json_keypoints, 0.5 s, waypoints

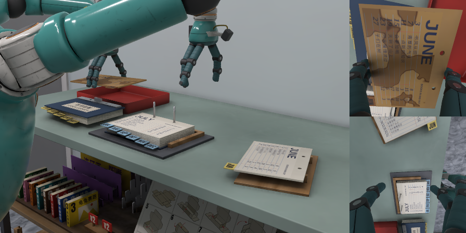R 506 -300 193, 0 0 -100, -100 -1 0, 115, tips 0 -57 146, 12 96 135, -12 56 147. L 569 150 116, 0 -1 -100, 99 15 -1, 126, tips 0 83 141, 12 -82 142, -12 -82 142. Base. Camera -365 -964 406, 72 63 -28, 66 -75 1
{"right": {"points": [506.1, -300.2, 313.5, 573.4, -299.4, 193.2, 438.0, -300.9, 193.7], "thumb": [0.0, -56.6, 145.7], "index": [11.5, 95.7, 134.5], "middle": [-11.5, 55.9, 146.8]}, "left": {"points": [569.6, 151.2, 236.3, 641.3, 161.2, 115.9, 496.9, 138.9, 116.8], "thumb": [0.0, 82.6, 141.2], "index": [11.5, -82.4, 141.7], "middle": [-11.5, -82.1, 141.6]}, "base": [0.0, 0.0, 0.000]}

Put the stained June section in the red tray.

{"right": {"points": [506.2, -300.2, 312.6, 573.3, -299.5, 192.3, 438.1, -301.0, 192.9], "thumb": [0.0, -56.2, 145.6], "index": [11.5, 95.4, 134.6], "middle": [-11.5, 55.8, 146.9]}, "left": {"points": [606.0, 275.8, 236.4, 677.7, 286.6, 116.1, 533.4, 263.8, 116.7], "thumb": [0.0, 74.5, 145.1], "index": [11.5, -76.2, 144.6], "middle": [-11.5, -75.0, 144.7]}, "base": [0.3, -0.5, 0.000]}
